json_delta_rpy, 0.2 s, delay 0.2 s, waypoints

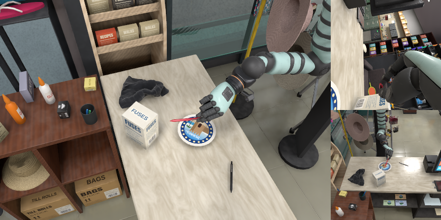R 438 85 137, 74 -18 -65, 50 78 36, 0, tips 14 37 124, 21 53 125, 5 44 63, -12 43 56, -28 40 51. Base. Camera 715 557 866, -20 -58 -79, -95 32 0

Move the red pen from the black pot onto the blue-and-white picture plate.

{"arm": {"position": {"x": -55.5, "y": -11.7, "z": -81.3}, "rotation": {"roll": -9.5, "pitch": -0.4, "yaw": 11.1}, "thumb": {"thumb_x": 2.4, "thumb_y": 12.0, "thumb_z": -4.0}, "index": {"index_x": -1.0, "index_y": -11.9, "index_z": -4.8}, "middle": {"middle_x": 0.0, "middle_y": 0.0, "middle_z": -0.1}, "ring": {"ring_x": 0.2, "ring_y": -0.9, "ring_z": 0.4}, "little": {"little_x": 0.4, "little_y": -0.8, "little_z": -0.1}}}
